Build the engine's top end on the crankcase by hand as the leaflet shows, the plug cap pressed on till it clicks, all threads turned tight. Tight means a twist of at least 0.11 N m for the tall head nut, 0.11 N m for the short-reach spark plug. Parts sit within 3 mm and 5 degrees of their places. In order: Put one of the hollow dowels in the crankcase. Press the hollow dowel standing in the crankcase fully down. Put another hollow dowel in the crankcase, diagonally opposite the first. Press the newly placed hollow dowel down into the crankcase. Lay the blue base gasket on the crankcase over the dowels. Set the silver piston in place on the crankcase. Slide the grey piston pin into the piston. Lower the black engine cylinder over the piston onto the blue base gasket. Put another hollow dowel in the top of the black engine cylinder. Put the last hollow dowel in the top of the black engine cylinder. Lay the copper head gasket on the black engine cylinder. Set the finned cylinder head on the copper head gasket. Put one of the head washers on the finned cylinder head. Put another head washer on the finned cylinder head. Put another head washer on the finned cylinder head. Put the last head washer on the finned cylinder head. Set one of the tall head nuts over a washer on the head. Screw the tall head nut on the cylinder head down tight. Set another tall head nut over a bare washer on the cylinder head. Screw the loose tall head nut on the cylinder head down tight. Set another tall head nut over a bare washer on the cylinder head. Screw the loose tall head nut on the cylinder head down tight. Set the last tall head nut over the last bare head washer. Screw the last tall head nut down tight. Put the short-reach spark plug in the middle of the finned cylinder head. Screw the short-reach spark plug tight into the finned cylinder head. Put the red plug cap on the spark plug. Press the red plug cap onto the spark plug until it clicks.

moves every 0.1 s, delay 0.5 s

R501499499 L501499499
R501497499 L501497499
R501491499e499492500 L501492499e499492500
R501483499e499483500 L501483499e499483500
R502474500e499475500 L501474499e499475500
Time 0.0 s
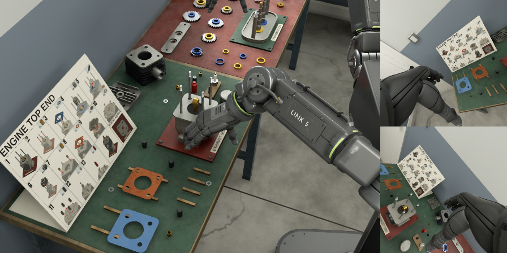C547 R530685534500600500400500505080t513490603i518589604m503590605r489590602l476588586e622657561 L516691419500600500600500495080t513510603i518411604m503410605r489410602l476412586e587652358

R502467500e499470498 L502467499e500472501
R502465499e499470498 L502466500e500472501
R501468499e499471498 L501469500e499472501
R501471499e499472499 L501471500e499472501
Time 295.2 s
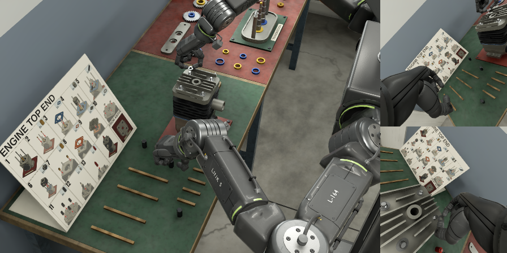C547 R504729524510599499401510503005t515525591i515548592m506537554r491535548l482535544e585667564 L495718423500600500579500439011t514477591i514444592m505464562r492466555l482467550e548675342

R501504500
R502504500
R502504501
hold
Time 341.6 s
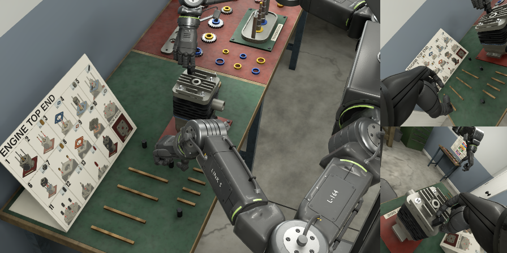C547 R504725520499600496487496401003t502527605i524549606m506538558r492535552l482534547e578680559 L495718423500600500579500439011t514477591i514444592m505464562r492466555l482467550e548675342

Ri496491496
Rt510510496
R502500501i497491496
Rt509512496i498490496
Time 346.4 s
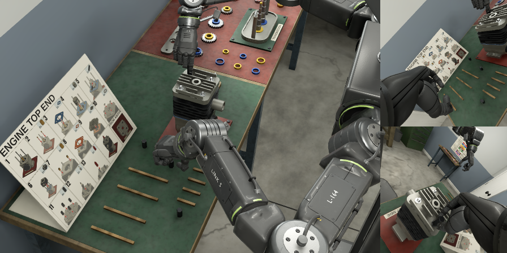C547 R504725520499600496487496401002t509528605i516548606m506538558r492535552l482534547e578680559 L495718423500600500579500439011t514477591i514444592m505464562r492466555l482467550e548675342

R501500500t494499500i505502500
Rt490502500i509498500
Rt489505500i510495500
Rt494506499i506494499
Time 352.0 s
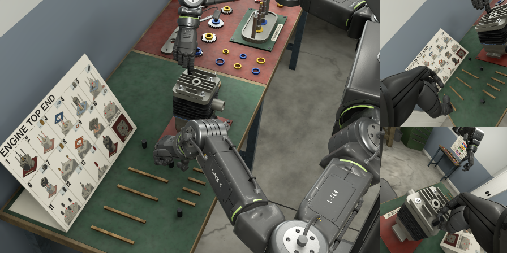C547 R504725520499600496487496401001t507529605i519547606m506538558r492535552l482534547e577680558 L495718423500600500579500439011t514477591i514444592m505464562r492466555l482467550e548675342

Rt503496500i498505500
Rt501496500i500505500
Rt496498500i504503500
Rt491501500i509499500
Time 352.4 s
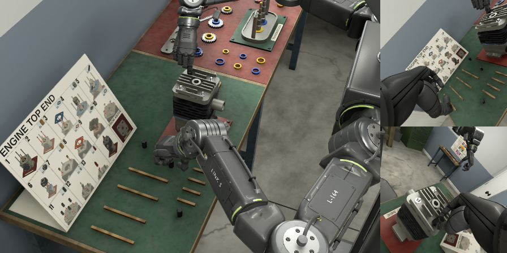C547 R504725520499600496487496401003t511527605i515548606m506538558r492535552l482534547e577680558 L495718423500600500579500439011t514477591i514444592m505464562r492466555l482467550e548675342

Rt489505500i510496500
Rt493506499i507494499
Rt500508499i501492499
Rt506510498i496490497
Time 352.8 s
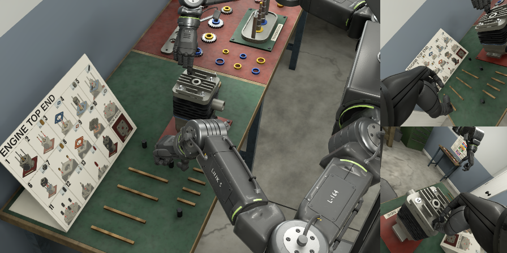C547 R504725520499600496487496401008t514524605i513552606m506538558r492535552l482534547e578680559 L495718423500600500579500439011t514477591i514444592m505464562r492466555l482467550e548675342

Rt509511498i494488496
R502500500t510507499i496492497
Ri496492497
Rt510508498
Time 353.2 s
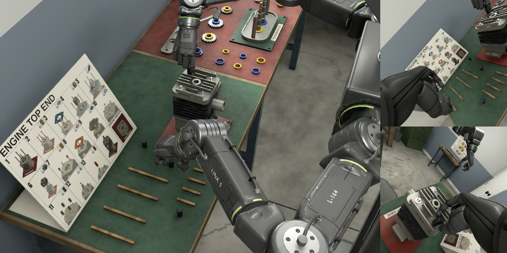C547 R504725520499600496487496401004t503527605i524550606m506538558r492535552l482534547e578680559 L495718423500600500579500439011t514477591i514444592m505464562r492466555l482467550e548675342

Ri495492497
Ri496491496
Rt509511496i496491496
Rt509512496
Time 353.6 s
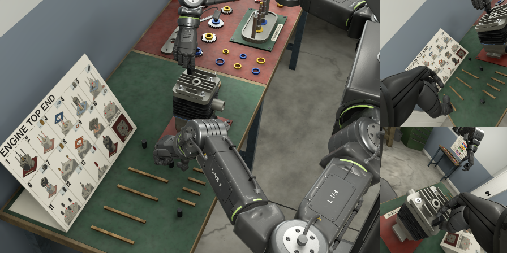C547 R504725521499600496487496401000t505530604i521545605m506538558r492535552l482534547e578680559 L495718423500600500579500439011t514477591i514444592m505464562r492466555l482467550e548675342

hold
hold
Rt503499500i499501500
Rt502496500i499505500
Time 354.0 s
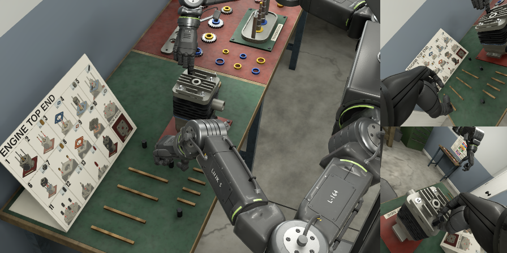C547 R504725520499600496487496401002t508528605i517547606m506538558r492535552l482534547e578680559 L495718423500600500579500439011t514477591i514444592m505464562r492466555l482467550e548675342

Ri499505500
Rt497498500i502503500
Rt492500500i507500500
Rt489503500i510497500
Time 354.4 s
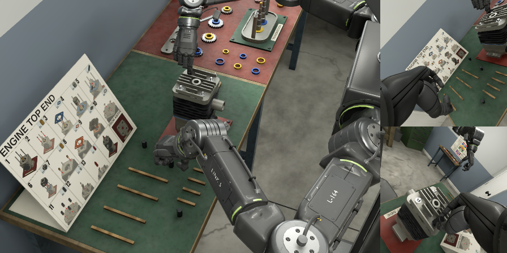C547 R504726520499600496487496401003t512527605i514548606m506538558r492535552l482534547e578680559 L495718423500600500579500439011t514477591i514444592m505464562r492466555l482467550e548675342

Rt490505500i509495500
Rt497507499i503494499
Rt504510499i497491498
Rt509512498i494488497
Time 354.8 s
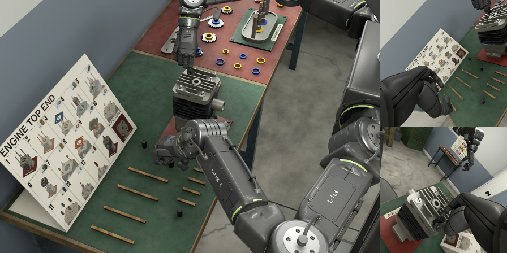C547 R504726520499600496487496401009t513523605i513553606m506538558r492535552l482534547e578680559 L495718423500600500579500439011t514477591i514444592m505464562r492466555l482467550e548675342

Rt511507499i496491498
Rt510507499
Rt510507498i497492496
Ri496492496
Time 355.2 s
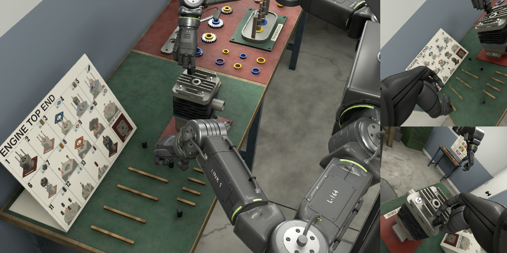C547 R504726520499600496487496401003t501528605i524548606m506538558r492535552l482534547e578680559 L495718423500600500579500439011t514477591i514444592m505464562r492466555l482467550e548675342

Rt509509497
Rt509510497i496491496
Rt509511496
Rt509512496i497490496
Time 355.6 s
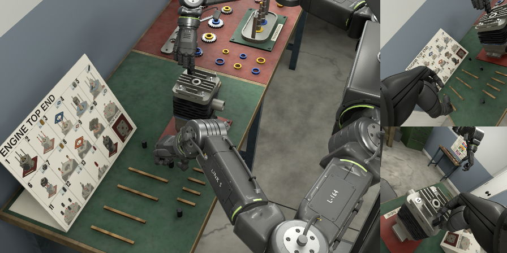C547 R504726520499600496487496401000t505530605i521545606m506538558r492535552l482534547e578680559 L495718423500600500579500439011t514477591i514444592m505464562r492466555l482467550e548675342

hold
Rt504500500i498501500
Rt503498500i500504500
Rt502496500i499505500
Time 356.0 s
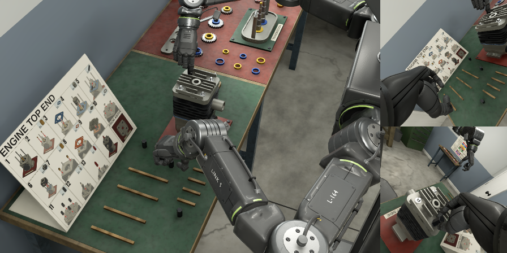C547 R504726520499600496487496401002t507528605i518547606m506538558r492535552l482534547e578680559 L495718423500600500579500439011t514477591i514444592m505464562r492466555l482467550e548675342

Rt500497499i501504499
Rt494499500i505501500
Rt490502500i509498500
Rt489505500i510495500
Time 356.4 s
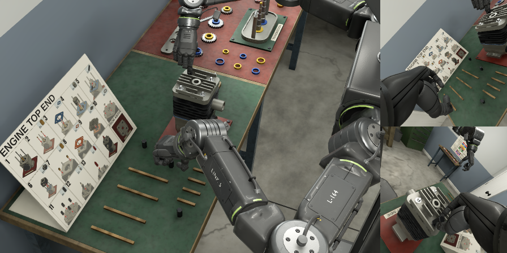C547 R504726520499600496487496401004t512526605i513549606m506538558r492535552l482534547e578680559 L495718423500600500579500439011t514477591i514444592m505464562r492466555l482467550e548675342

Rt494506500i506494500
Rt501508499i500492499
Rt507511498i495489497
Rt509511498i494488496
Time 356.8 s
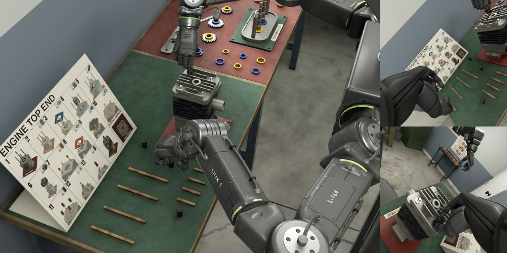C547 R504726520499600496487496401010t512523605i515553605m506538558r492535552l482534547e578680559 L495718423500600500579500439011t514477591i514444592m505464562r492466555l482467550e548675342

Rt510507499i496493497
Ri496493497
Rt510508498
Ri496492496
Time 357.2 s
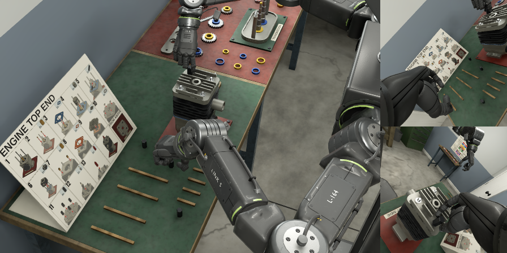C547 R504726520499600496487496401001t503529605i524547606m506538558r492535552l482534547e578680559 L495718423500600500579500439011t514477591i514444592m505464562r492466555l482467550e548675342

Rt509510497
Rt509511496i497491496
Rt509512496i498490496
hold
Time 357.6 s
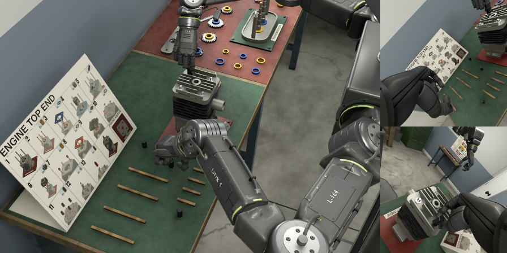C547 R504726520499600496487496401000t505530605i521545606m506538558r492535552l482534547e578680559 L495718423500600500579500439011t514477591i514444592m505464562r492466555l482467550e548675342

hold
Rt503499499i498502500
Rt502496499i498505500
hold
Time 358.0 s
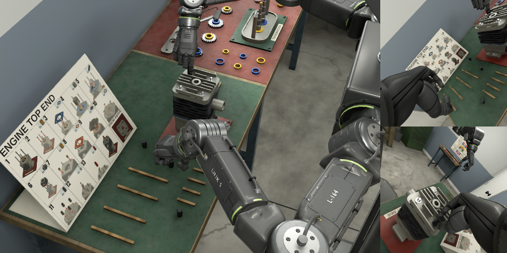C547 R504726520499600496487496401002t509528605i517548606m506538558r492535552l482534547e578680559 L495718423500600500579500439011t514477591i514444592m505464562r492466555l482467550e548675342

Rt497498500i503503500
Rt492501500i508500500
Rt489504500i510496500
Rt492506500i508494500
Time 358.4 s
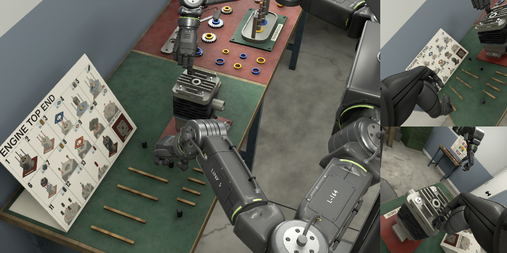C547 R504726520499600496487496401004t512526605i514549606m506538558r492535552l482534547e578680559 L495718423500600500579500439011t514477591i514444592m505464562r492466555l482467550e548675342

Rt498507500i502493499
Rt505509499i497490497
Rt509511498i494489496
Rt510507499i495492497
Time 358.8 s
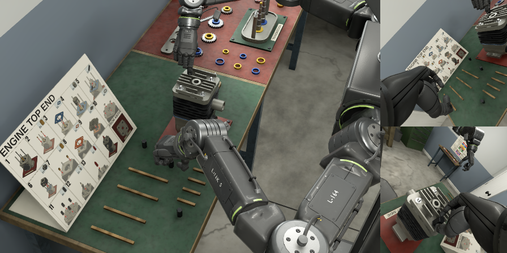C547 R504726520499600496487496401009t510523604i517553606m506538558r492535552l482534547e578680559 L495718423500600500579500439011t514477591i514444592m505464562r492466555l482467550e548675342

Rt510507499i496493498
hold
Rt509509498i497492497
Rt509510497i496491496
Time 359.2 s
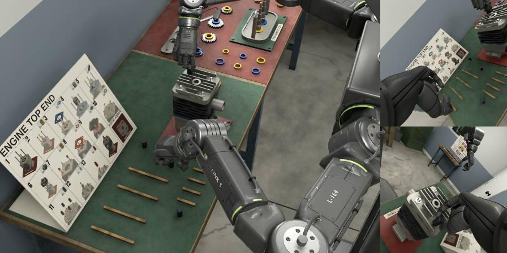C547 R504726520499600496487496401000t503530604i523545605m506538558r492535552l482534547e578680559 L495718423500600500579500439011t514477591i514444592m505464562r492466555l482467550e548675342

Rt509510496
Rt509512496
Ri499489496
Rt507513496
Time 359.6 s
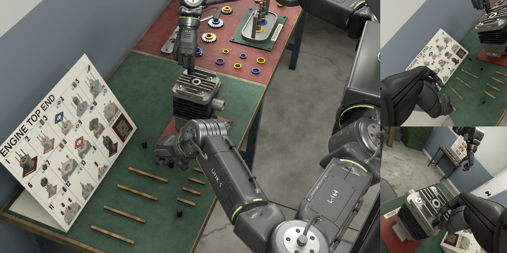C547 R504726520499600496487496401000t506529605i520546606m506538558r492535552l482534547e578680559 L495718423500600500579500439011t514477591i514444592m505464562r492466555l482467550e548675342

Rt503500500i498501500
Rt503497500i499504500
Rt502496499i499505499
Rt499497499i502504499
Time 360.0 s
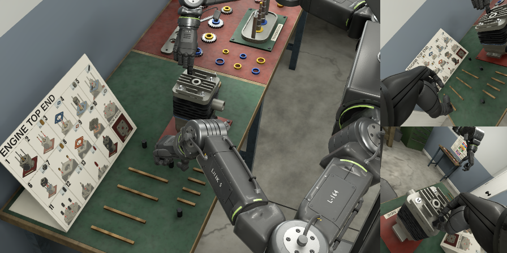C547 R504726520499600496487496401003t510527605i516548606m506538558r492535552l482534547e578680559 L495718423500600500579500439011t514477591i514444592m505464562r492466555l482467550e548675342

Rt493499500i506501500
Rt490503500i510498500
Rt490506500i510495500
Rt495507500i504494500
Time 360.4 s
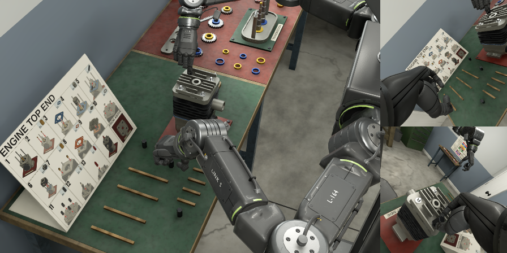C547 R504726520499600496487496401006t512525605i513550606m506538558r492535552l482534547e578680559 L495718423500600500579500439011t514477591i514444592m505464562r492466555l482467550e548675342

Rt502509500i498491499
Rt508511499i494488497
Rt509511498i494489496
Rt510506498i496493497
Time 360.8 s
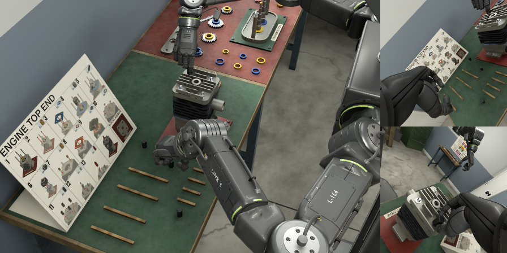C547 R504726520499600496487496401009t507523605i519553606m506538558r492535552l482534547e578680559 L495718423500600500579500439011t514477591i514444592m505464562r492466555l482467550e548675342

Rt510506498
R501500500t511507498
Rt510509497i497491496
Ri496491496
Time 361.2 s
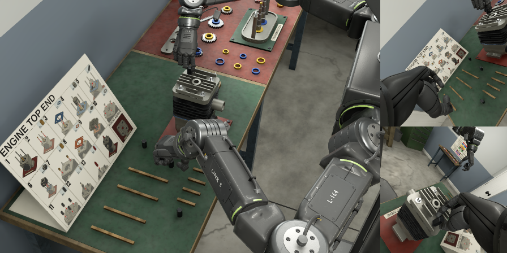C547 R504726520499600496487496401000t504531605i522545605m506538558r492535552l482534547e578680559 L495718423500600500579500439011t514477591i514444592m505464562r492466555l482467550e548675342

Rt510510497
hold
Rt510512496i499490496
hold
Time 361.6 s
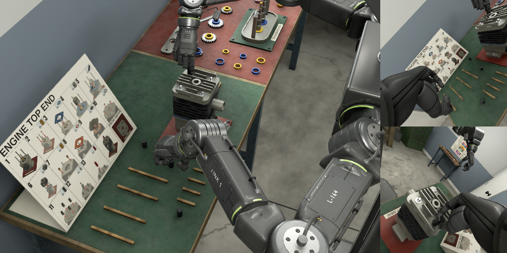C547 R504726520499600496487496401000t505530604i520546606m506538558r492535552l482534547e578680559 L495718423500600500579500439011t514477591i514444592m505464562r492466555l482467550e548675342

Rt506508498i499493498
Rt506500499i499501499
Rt506495500i499506500
hold
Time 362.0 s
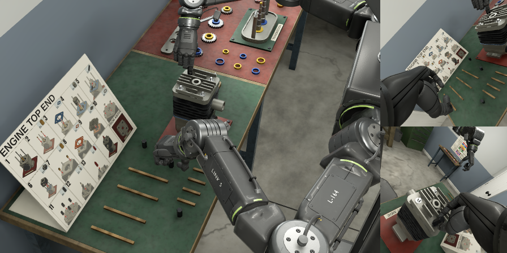C547 R504726520499600496487496401002t507528604i516548606m506538558r492535552l482534547e578680559 L495718423500600500579500439011t514477591i514444592m505464562r492466555l482467550e548675342

hold
Rt500499500
hold
hold
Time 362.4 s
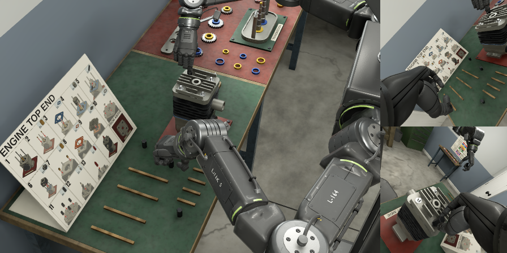C547 R504726520499600496487496401003t508527604i514548606m506538558r492535552l482534547e578680558 L495718423500600500579500439011t514477591i514444592m505464562r492466555l482467550e548675342

Rt500501500i500501500m500500502r500500501
Rt499501500r500499503l500499502
hold
R502499500500506500500m499500501l500499502
R502499500500516500500
R502499501499526500500m500500501
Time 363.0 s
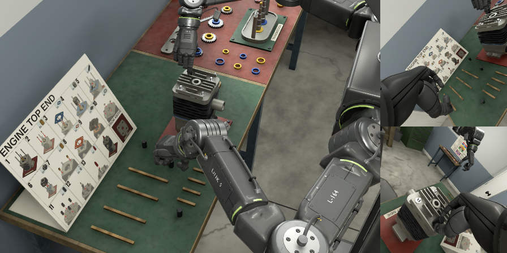C547 R504726520499600496487496401011t513522604i513554606m506538559r492535552l482534547e578680559 L495718423500600500579500439011t514477591i514444592m505464562r492466555l482467550e548675342

R502499501499532500500
R502499501499535499500m500499501e520487515
R501499500499535499500
R501499499499529500500
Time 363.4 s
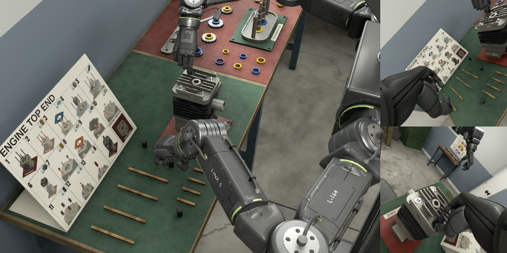C547 R504726520499600497484496401010t513523604i513555606m505538561r492534555l482533550e578680559 L495718423500600500579500439011t514477591i514444592m505464562r492466555l482467550e548675342

R502499499499518500500
hold
hold
hold
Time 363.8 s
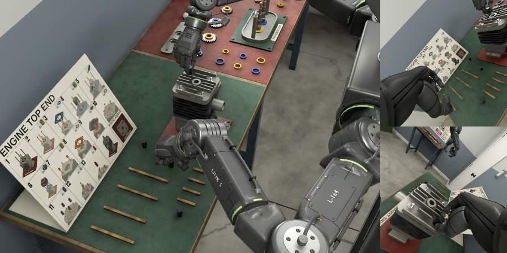C547 R504726521498600497450497413010t513523604i513555606m505537562r492534555l482533550e584678564 L495718423500600500579500439011t514477591i514444592m505464562r492466555l482467550e548675342

hold
R501500500502501499500t500498500i500502499
R501500501503501498500t500497500i500503499
Ri500503500
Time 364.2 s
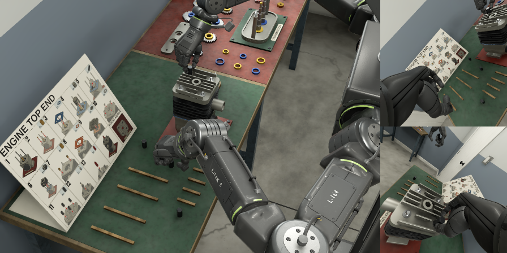C547 R504726520498600497434496425010t513523604i513555606m505537562r492534555l482533550e588674566 L495718423500600500579500439011t514477591i514444592m505464562r492466555l482467550e548675342

R501500501502500499500
hold
hold
Rt500503500i499497500
Rt500505500i499495500
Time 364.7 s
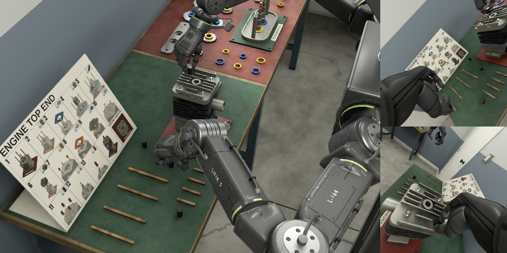C547 R504726521499600499433499426013t512521604i513557605m505537562r492534555l482533550e587674566 L495718423500600500579500439011t514477591i514444592m505464562r492466555l482467550e548675342

Ri500495500
Rt500504500i501494500
Rt500503500i501494500
Rt500503500i501494500
Rt500504500i500499499
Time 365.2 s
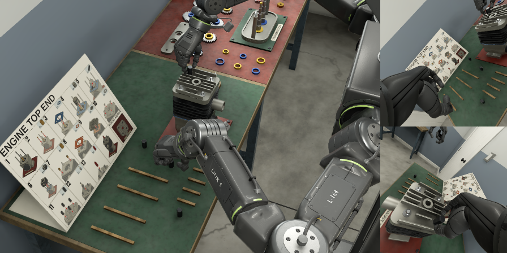C547 R504726521500600500433500426013t512521604i513558605m505537562r492534555l482533550e587673566 L495718423500600500579500439011t514477591i514444592m505464562r492466555l482467550e548675342

Rt501508498i501490497
Rt502517494i503481492m500500498r500500497l500500498
Rt503524490i505475488m500500497l501500498
hold
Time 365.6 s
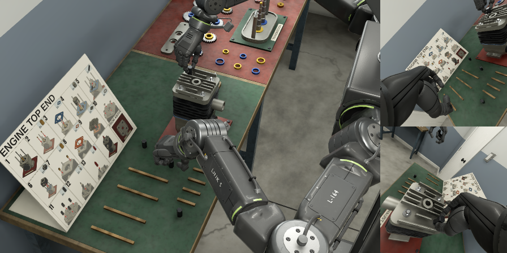C547 R504726521500600500433500426005t513526604i513551606m505536562r492534555l482533550e587673566 L495718423500600500579500439011t514477591i514444592m505464562r492466555l482467550e548675342

Rt503524490i505475488m500500497r500500498l501501498
Rr500500498
Rm500500497r500500498l500500498
hold
Rt503524489m500500497r500500498l500500498
hold
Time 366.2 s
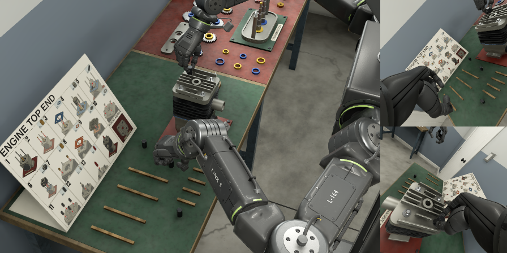C547 R504726521500600500433500426002t513528604i513549605m505537559r492534552l483533548e587673566 L495718423500600500579500439011t514477591i514444592m505464562r492466555l482467550e548675342

R502499500500504500500
R501500500500512500500m500501498r500501498l500501499
R501500500500518500500
R501499500500522500500
R501499500500524500500e503479498
R501499500500525500500r500501499l500501499
R501499501500525501500
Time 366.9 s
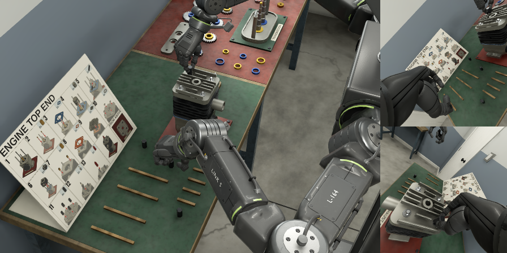C547 R504726521500600500432500427002t513528604i513549606m505537554r492534549l482533544e587673566 L495718423500600500579500439011t514477591i514444592m505464562r492466555l482467550e548675342

R501499501500525501500
R501499501500524500500
R501499501500524500500t509524489
R502499502500525500500e495487492
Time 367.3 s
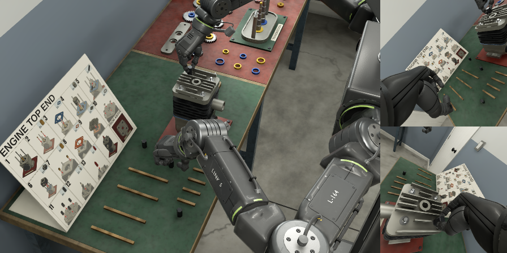C547 R504726521500600500418500443002t510528604i514548605m505538553r492535548l482534544e588669566 L495718423500600500579500439011t514477591i514444592m505464562r492466555l482467550e548675342

R502499502500525500500t512525490
R502499502500525500500
R502499502500525501500
R502499502500525501500
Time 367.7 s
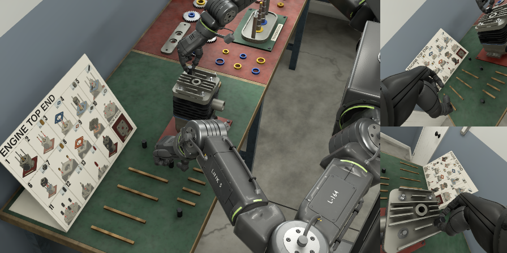C547 R504726520500600500405500468002t507528604i514548605m505538553r492536547l482535543e589662565 L495718423500600500579500439011t514477591i514444592m505464562r492466555l482467550e548675342

R502499502500525500500t513525489i504477489e489494489
R502499501500525500500
R502499501500526500500
R502499501500523500500t515525489i504478489
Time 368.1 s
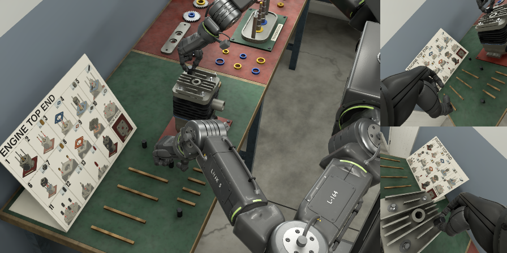C547 R504726520500600500400500495002t507528604i514547605m505538553r492536547l482535543e587659562 L495718423500600500579500439011t514477591i514444592m505464562r492466555l482467550e548675342

R502499501500518500500
R502499501500497500500
Rt516526488
hold
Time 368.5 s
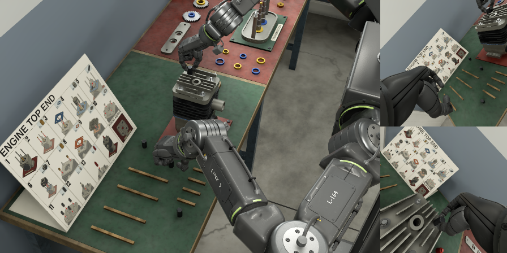C547 R504726521500600500403500523002t507528604i514547605m505538553r492536547l482535543e584657559 L495718423500600500579500439011t514477591i514444592m505464562r492466555l482467550e548675342

hold
Rt516526488
Rt513520492i503483493
Rt505507498i501494498
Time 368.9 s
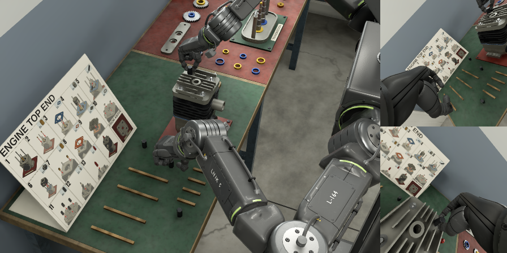C547 R504726521500600500408500540002t507528604i514547605m505538553r492536547l482535543e582656557 L495718423500600500579500439011t514477591i514444592m505464562r492466555l482467550e548675342

Rt500499500i501500500
Ri500501500
Rt501499500i500502500
Rt501498500i499502500
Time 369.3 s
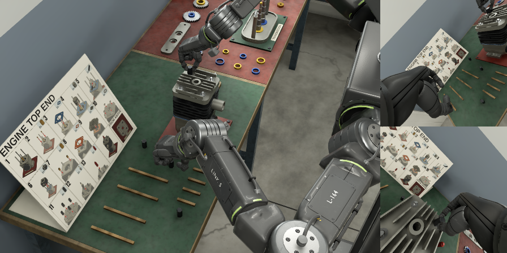C547 R504726521499600500406500533002t508528604i514547605m505538553r492536547l482535543e583657558 L495718423500600500579500439011t514477591i514444592m505464562r492466555l482467550e548675342

Rt502495500i499506499m500500501r500499501l500499501
Rt503493500i499509499m500501503r500498503l500500502
Rt503496500m500500504r500499505l500499503
Rt503499500i499503500m500499507r500499504l501498504
